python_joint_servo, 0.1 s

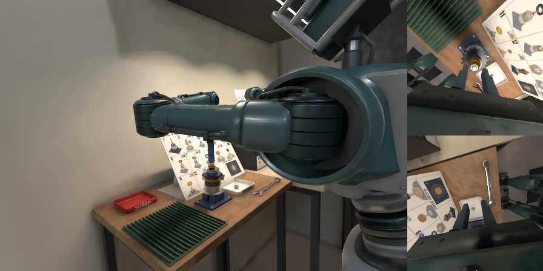R joints 103 56 -90 113 101 -98 -33, 409 -238 1070, -1 -1 -100, -100 0 1, 28. L joints 95 17 -84 92 95 -97 -63, 444 14 1049, 0 0 -100, 65 -76 0, 30. Torso joints 416. Base. Camera -59 558 1227, 70 -71 -13, -72 -70 -6
right.servo_j([1.805, 0.979, -1.568, 1.965, 1.771, -1.715, -0.575])
right.gripper.move(0.028)
left.servo_j([1.651, 0.290, -1.465, 1.605, 1.653, -1.692, -1.104])
left.gripper.move(0.030)
torso.move(0.416)
base.move(0.000, 0.000, 0.000)

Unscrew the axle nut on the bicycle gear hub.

left.servo_j([1.647, 0.294, -1.467, 1.610, 1.650, -1.689, -1.103])
left.gripper.move(0.023)
